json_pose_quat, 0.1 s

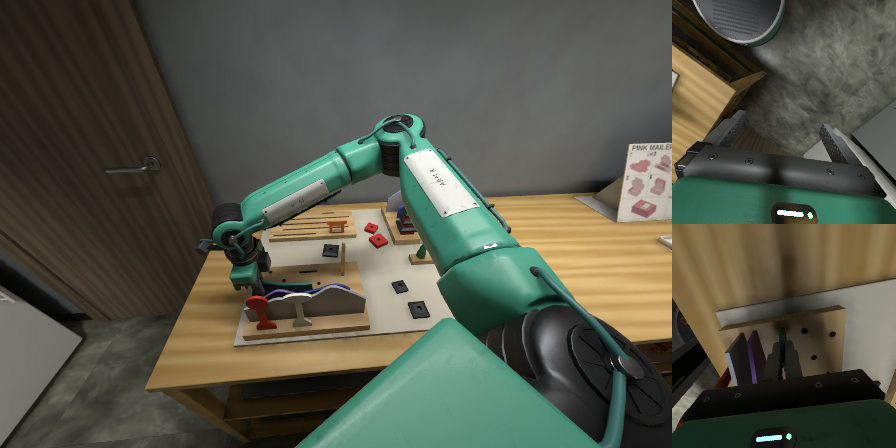R 516 -83 76, -3 -5 -100, 87 -49 0, 6. L 432 365 255, 0 0 -100, 0 100 0, 110. Base. Head -34 39. Camera 125 -47 566, 64 -44 -63, -57 -82 0
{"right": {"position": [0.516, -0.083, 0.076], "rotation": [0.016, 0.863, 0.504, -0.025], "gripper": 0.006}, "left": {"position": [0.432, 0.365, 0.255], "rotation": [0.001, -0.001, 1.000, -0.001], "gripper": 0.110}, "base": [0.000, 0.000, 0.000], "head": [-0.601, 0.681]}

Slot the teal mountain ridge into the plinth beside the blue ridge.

{"right": {"position": [0.517, -0.083, 0.074], "gripper": 0.000}}
